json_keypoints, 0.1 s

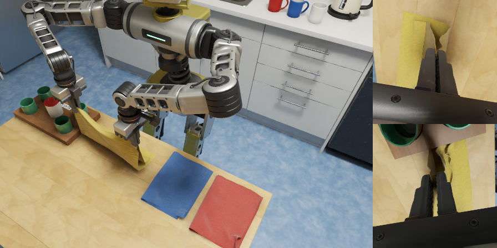R 339 -227 948, 0 0 -100, -100 5 0, 8. L 356 65 950, -1 -1 -100, 100 -5 -1, 2. Base. Camera 807 524 1691, -60 -35 -72, -51 86 1
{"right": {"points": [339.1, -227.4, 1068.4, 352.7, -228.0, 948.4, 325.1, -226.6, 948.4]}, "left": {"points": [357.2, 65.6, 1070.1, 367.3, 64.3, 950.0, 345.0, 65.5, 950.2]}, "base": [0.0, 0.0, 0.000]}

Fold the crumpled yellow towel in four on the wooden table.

{"right": {"points": [316.3, -226.8, 1086.4, 330.5, -227.1, 966.6, 306.5, -225.9, 966.2]}, "left": {"points": [333.4, 65.6, 1087.1, 346.1, 65.1, 967.3, 325.0, 66.2, 966.9]}, "base": [-0.1, 0.0, 0.000]}
